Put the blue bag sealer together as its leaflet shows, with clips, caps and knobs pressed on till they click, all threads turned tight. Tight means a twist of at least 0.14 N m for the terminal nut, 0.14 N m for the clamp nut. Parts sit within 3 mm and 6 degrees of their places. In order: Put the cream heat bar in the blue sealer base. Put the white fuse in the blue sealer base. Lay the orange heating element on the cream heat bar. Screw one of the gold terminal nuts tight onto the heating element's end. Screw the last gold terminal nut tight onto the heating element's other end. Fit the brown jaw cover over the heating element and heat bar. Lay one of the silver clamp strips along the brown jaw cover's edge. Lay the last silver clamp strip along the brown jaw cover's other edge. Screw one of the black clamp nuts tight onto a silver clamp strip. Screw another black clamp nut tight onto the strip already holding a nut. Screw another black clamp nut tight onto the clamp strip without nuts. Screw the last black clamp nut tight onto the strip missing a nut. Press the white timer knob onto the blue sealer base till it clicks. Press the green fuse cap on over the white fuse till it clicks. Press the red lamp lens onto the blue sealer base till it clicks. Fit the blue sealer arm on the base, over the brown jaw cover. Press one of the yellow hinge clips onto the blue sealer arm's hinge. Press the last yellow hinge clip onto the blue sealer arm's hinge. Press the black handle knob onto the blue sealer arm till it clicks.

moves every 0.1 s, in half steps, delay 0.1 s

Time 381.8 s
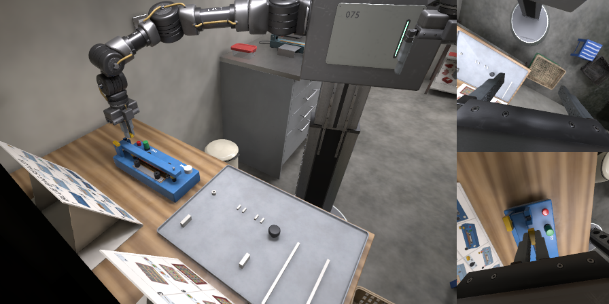C540 R399645450501600500559500581011e446553481 L613565393500600500596500471110e671481369

R486518507
R498512501
R502506499
R502502499
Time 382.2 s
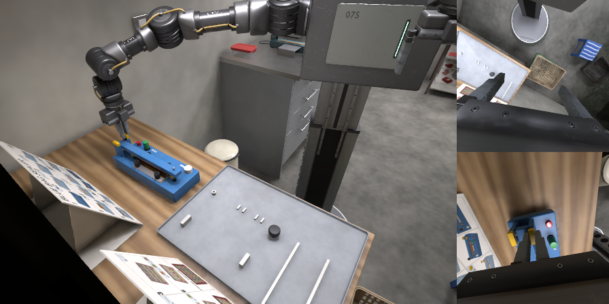C540 R394648453500600500558500581011e446556476 L613565393500600500596500471110e671481369

hold
hold
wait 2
R500500500
R499502498
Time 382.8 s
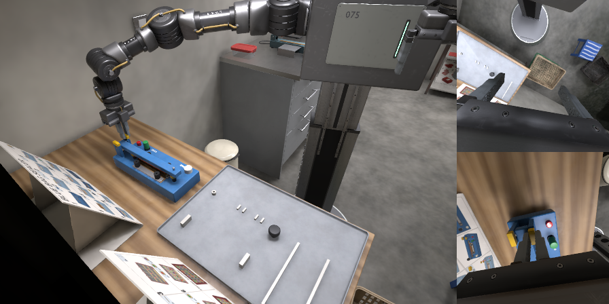C540 R394648453500600500558500581011e446556476 L613565393500600500596500471110e671481369

R499506498
R499510498
R500508500
hold
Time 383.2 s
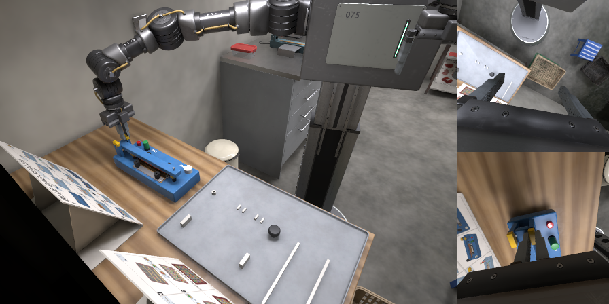C540 R394650453500600500558500581011e446556475 L613565393500600500596500471110e671481369

hold
R500500500
hold
R500502500
R500504500
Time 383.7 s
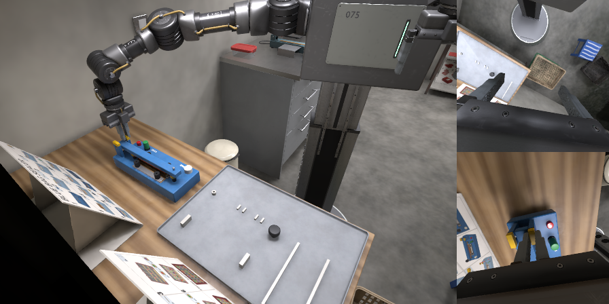C540 R394650453500600500558500581011e446557475 L613565393500600500596500471110e671481369

R500508500
R500510500
R500514500
R500518500e499500494
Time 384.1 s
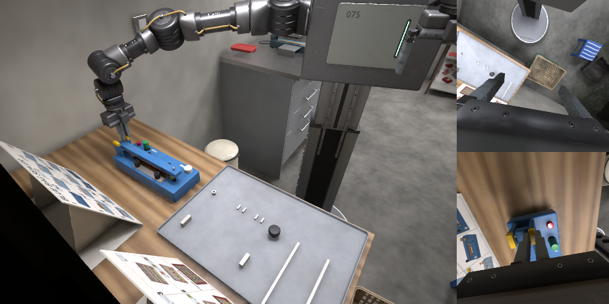C540 R394650453499600500559500581011e446557475 L613565393500600500596500471110e671481369

R500520500499498498500
hold
hold
R499514498
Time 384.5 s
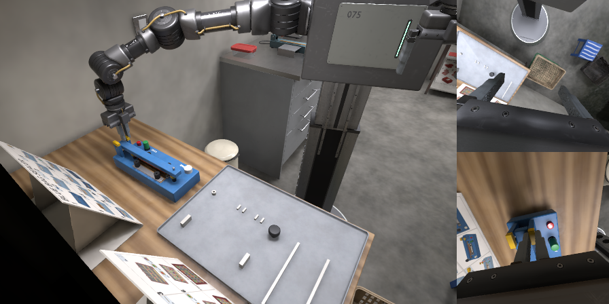C540 R394650453499600499558501581011e446556475 L614565393500600500596500471110e671481369

R499508498
R500502500
R500498500
R500496500500500500500
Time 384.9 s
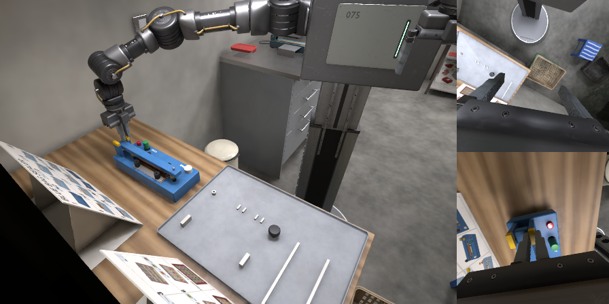C540 R394650453500600500558500581011e446556475 L613565393500600500596500471110e671481369

hold
hold
R500498500
R500500500500500500510
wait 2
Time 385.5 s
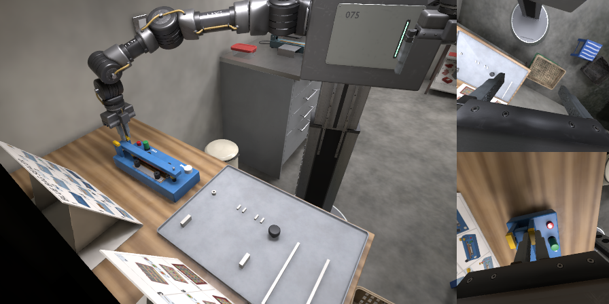C540 R394650453500600500558500581011e446556476 L613565393500600500596500471110e671481369

hold
hold
R500500500
hold
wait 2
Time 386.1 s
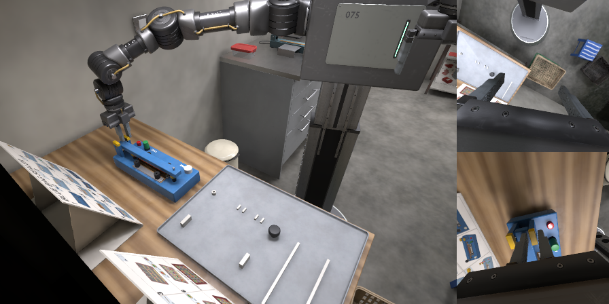C540 R394650453500600500558500581021e446556476 L613565393500600500596500471110e671481369

R500488500
R504474498500500500529
R520462486
R542460472
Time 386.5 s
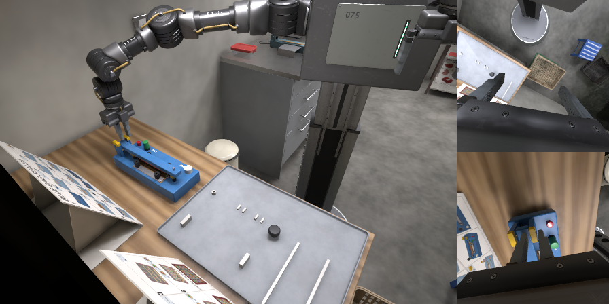C540 R394648452500600500558500581021e446555476 L613565393500600500596500471110e671481369

R574468451
R599478434
R616488423
R619494420
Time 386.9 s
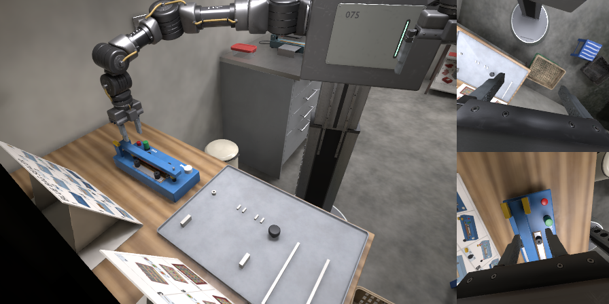C540 R408642443500600500558500581050e446551484 L613565393500600500596500471110e671481369

R620502419
R620506419
R619508420
R620510419e496504439
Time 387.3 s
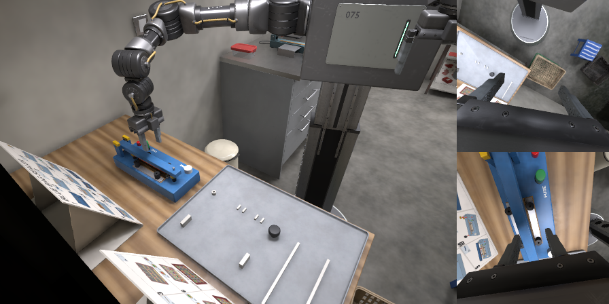C540 R430642428499600500558501581050e446551483 L613565393500600500596500471110e671481369

R622512418e499504427
R620512419
R619514422
R619516422
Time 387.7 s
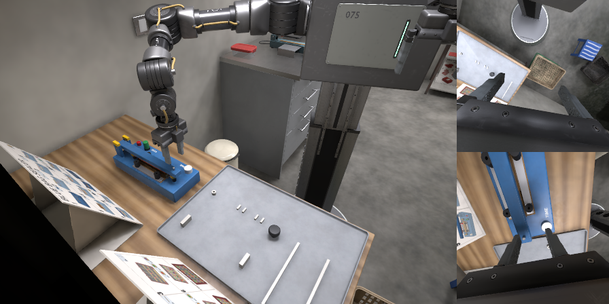C540 R452644413499600500558501581050e446552471 L613565393500600500596500471110e671481369

R619518422
R619518420e527520385
R617518421e533514384
R618520422e542506380
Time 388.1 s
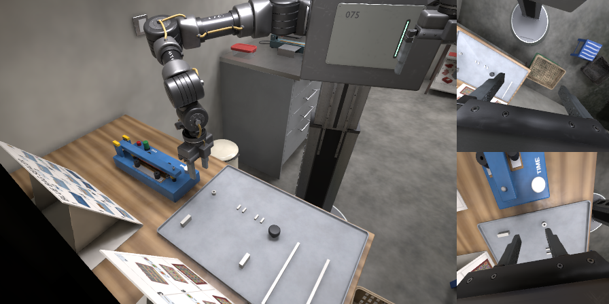C540 R474648398500600500558500581050e449556451 L613565393500600500596500471110e671481369

R616522423e554508376
R617522421e564514378
R615526422e572522385
R616530423
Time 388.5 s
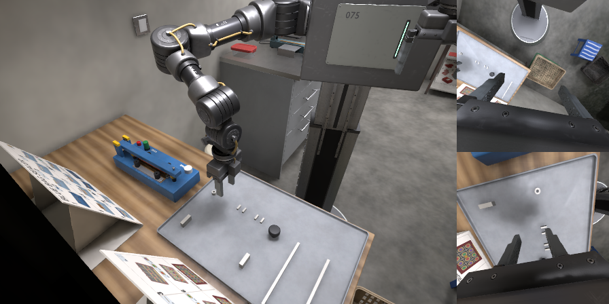C540 R496652383500600500558500581050e458558428 L613565393500600500596500471110e671481369

R613532422
R612536425
R605538429
R592540438
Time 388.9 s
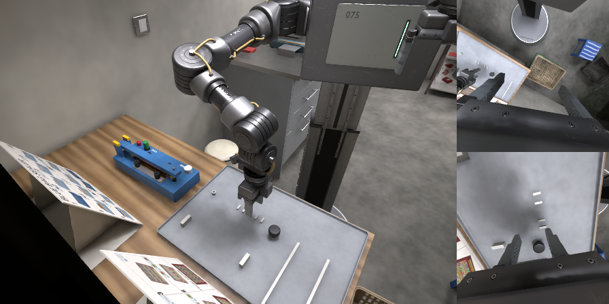C540 R517658369500600500558500581050e474564408 L613565393500600500596500471110e671481369

R569542454
R545540470
R521526487
hold
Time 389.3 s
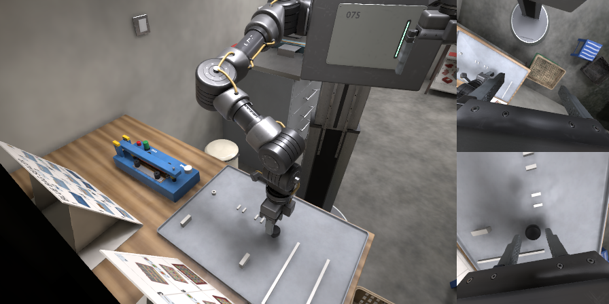C540 R529666360500600500558500581050e489571398 L613565393500600500596500471110e671481369

R500502500
hold
hold
R500506500
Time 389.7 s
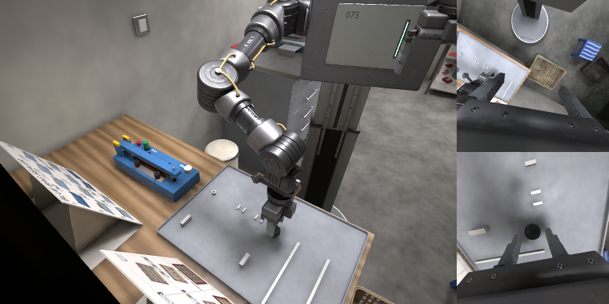C540 R530667360500600500558500581050e490572398 L613565393500600500596500471110e671481369

R498514501
R498526501e506510499
R498532501
R500524500
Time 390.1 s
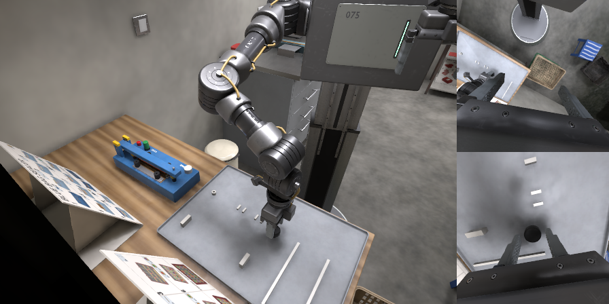C540 R529670360500600500558500581050e490573398 L613565393500600500596500471110e671481369

hold
hold
R501500502500500500460
R501500502500500500460
R500500500500500500460
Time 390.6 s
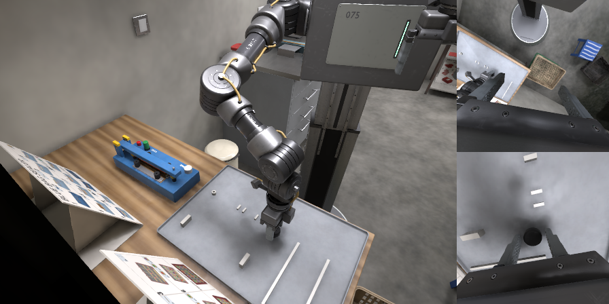C540 R529672360500600500558500581050e491574398 L613565393500600500596500471110e671481369

R500500500500500500460
R500500500500500500490
R500500500500500500490
R500500500500500500490
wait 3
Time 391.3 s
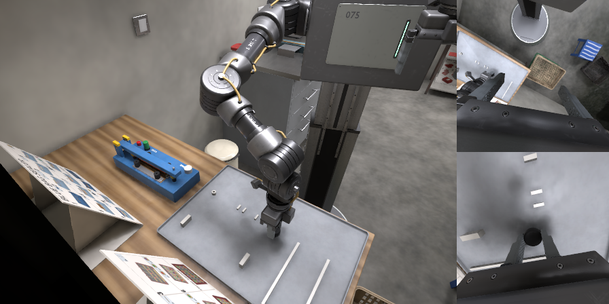C540 R529672360500600500558500581033e491574398 L613565393500600500596500471110e671481369

hold
R500496500
R498488501
R483472511500502500500
R462454522
R430440540
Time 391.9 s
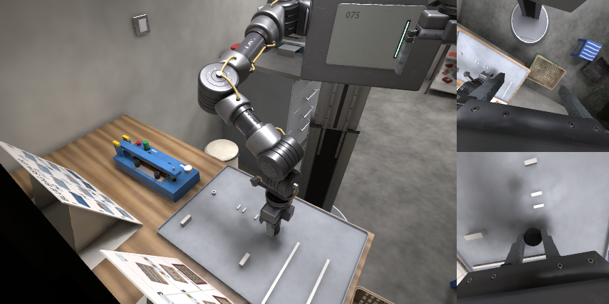C540 R528669361500600500559500581033e490573398 L613565393500600500596500471110e671481369

R410434552
R395434562502502499500e403444574
R391436564
R389440565502502499500
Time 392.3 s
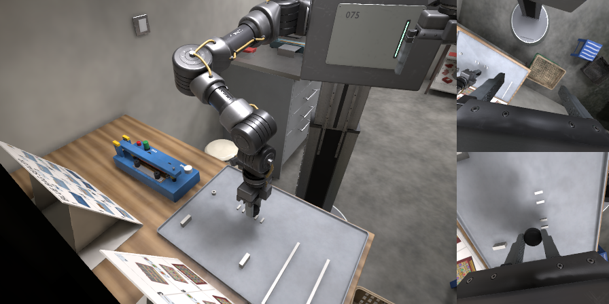C540 R511657371500600499559501580033e475565408 L613565393500600500596500471110e671481369

R389442565e423444591
R389444563500502500500e431436593
R387446564
R386448567500502500500
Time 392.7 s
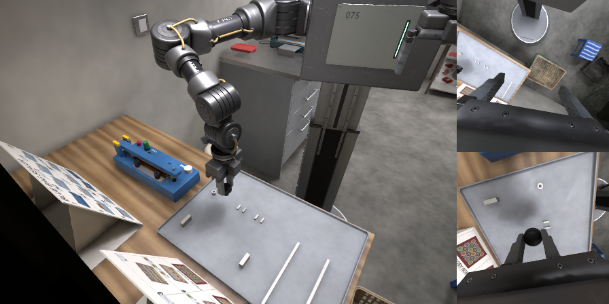C540 R490646383500600499560500580033e459554425 L613565393500600500596500471110e671481369

R386452567
R386452567501502502500
R385456565e471466598
R389462563501502502500e477466592
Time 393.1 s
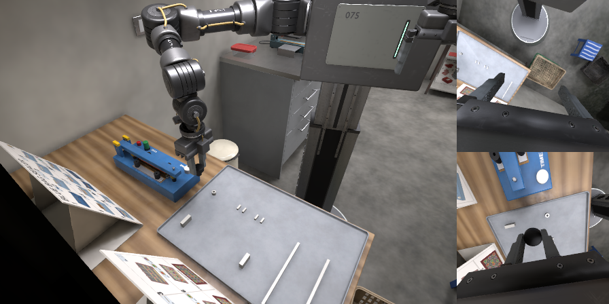C540 R469637395500600499561500579033e450548446 L613565393500600500596500471110e671481369

R399470558500502500500e483476582
R419486548
R439500535
R465514520
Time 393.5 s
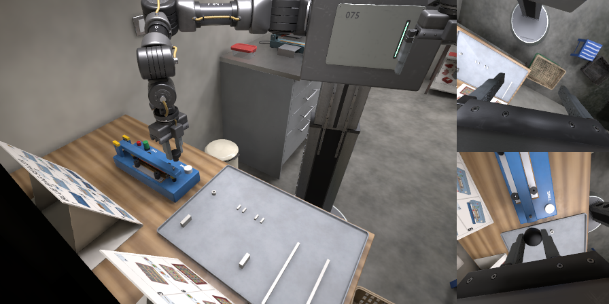C540 R451632406500600499562500579033e447543462 L613565393500600500596500471110e671481369

R486516507
R499512498
hold
R502502499500502500500
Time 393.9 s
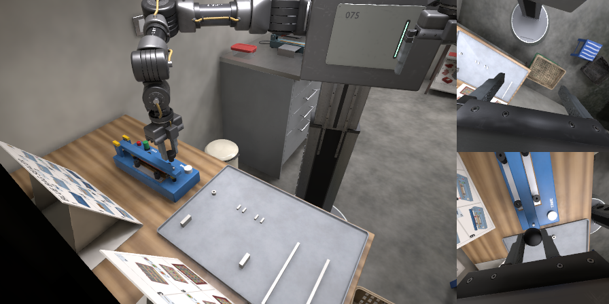C540 R448635407500600500562500579033e446545464 L613565393500600500596500471110e671481369

hold
hold
hold
hold
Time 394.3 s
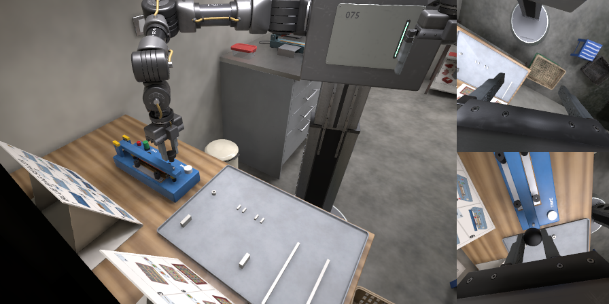C540 R448635407500600500562500578033e446545464 L613565393500600500596500471110e671481369

R502508504
R501518506
R499524507
R497524504
R500524500
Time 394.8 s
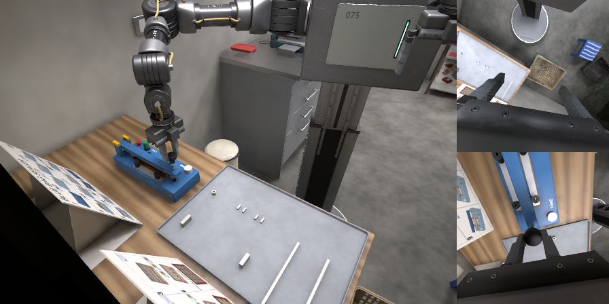C540 R448638408500600500562500578033e446546464 L613565393500600500596500471110e671481369

R500524500
R502516499
hold
hold
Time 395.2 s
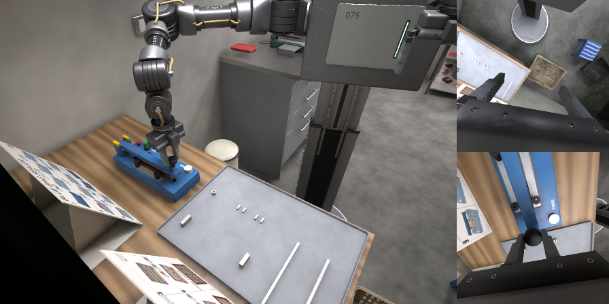C540 R448642408500600500562500578033e446547463 L613565393500600500596500471110e671481369

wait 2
R500500500
R500502500
R500506500
R500510500
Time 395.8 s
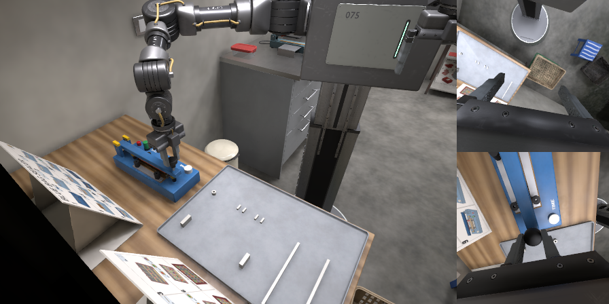C540 R448643408500600500562500578033e446548463 L613565393500600500596500471110e671481369

R500510500
R500510500
R500510500
R500510500
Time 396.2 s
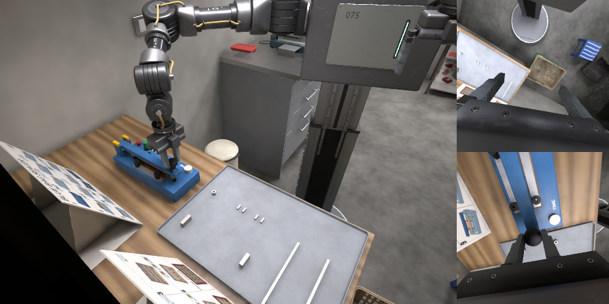C540 R448644408500600500562500578033e446548463 L613565393500600500596500471110e671481369

hold
hold
hold
R501504502
R501508502
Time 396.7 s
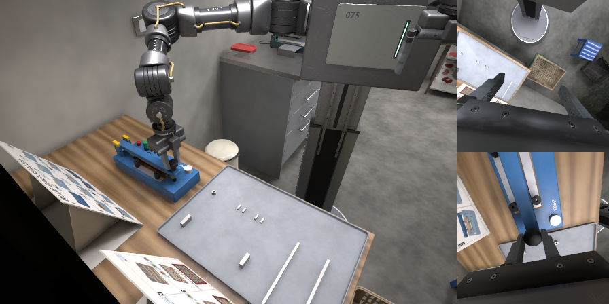C540 R448646408500600500562500578033e447549462 L613565393500600500596500471110e671481369

R500510500
R500512500
R500516500
R498520501
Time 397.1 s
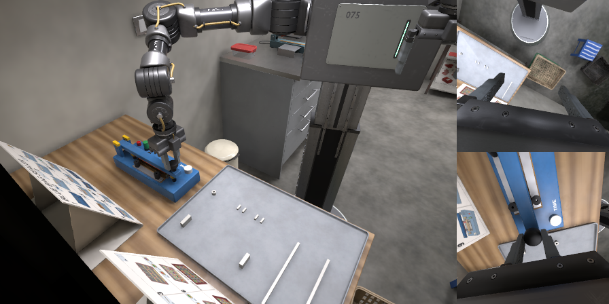C540 R448646408500600500562500578033e447549462 L613565393500600500596500471110e671481369

hold
hold
R499512503
R499504503
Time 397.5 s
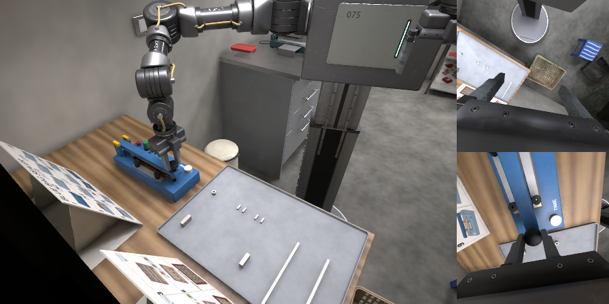C540 R448647408500600499562501578033e447549462 L614565393500600500596500471110e671481369

R498498501
R496494497
R496494497
hold
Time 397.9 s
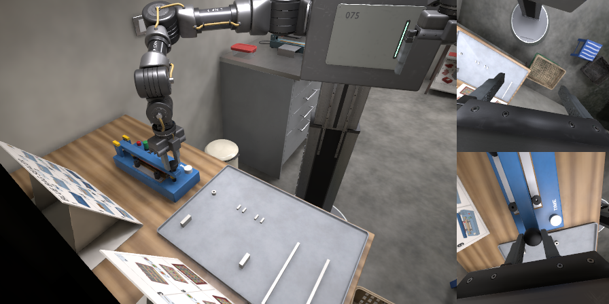C540 R448647408501600499562500578033e447549462 L613565393500600500596500471110e671481369

hold
hold
hold
R500500500
R500502500501500502513
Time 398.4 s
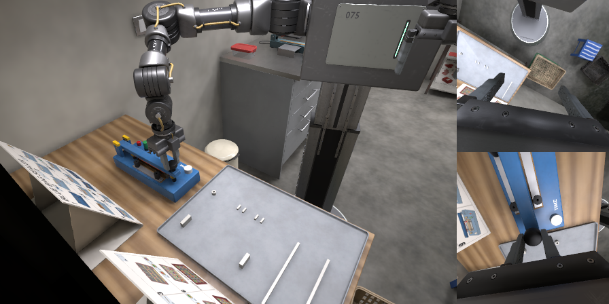C540 R448646407500600499562500578033e447549462 L613565393500600500596500471110e671481369

hold
R501502502
hold
hold
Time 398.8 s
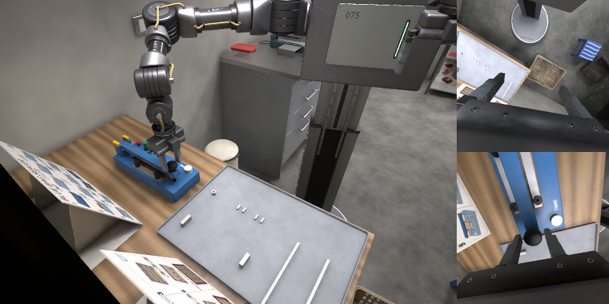C540 R448646407500600500562500578046e447549462 L613565393500600500596500471110e671481369

hold
R500482500
R501464502e498480510
R499438507500506500500
R497428517500518500500
